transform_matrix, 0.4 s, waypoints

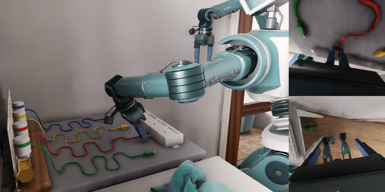R 342 -87 236, 0 0 -100, 0 -100 0, 110. L 294 409 27, -20 -40 -89, 93 -37 -4, 13. Base. Camera -273 1049 418, 63 -72 -28, -75 -66 0
right matrix: 1.000 -0.001 0.000 0.342 -0.001 -1.000 0.000 -0.087 0.000 0.000 -1.000 0.236; gripper: 0.110
left matrix: 0.320 0.927 -0.197 0.294 0.836 -0.374 -0.402 0.409 -0.446 -0.036 -0.894 0.027; gripper: 0.013
base: 0.000 0.000 0.000

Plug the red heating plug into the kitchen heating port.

right matrix: 1.000 0.000 0.000 0.342 0.000 -1.000 0.000 -0.087 0.000 0.000 -1.000 0.236
left matrix: 0.192 0.970 -0.151 0.288 0.979 -0.199 -0.032 0.404 -0.061 -0.141 -0.988 0.065; gripper: 0.000
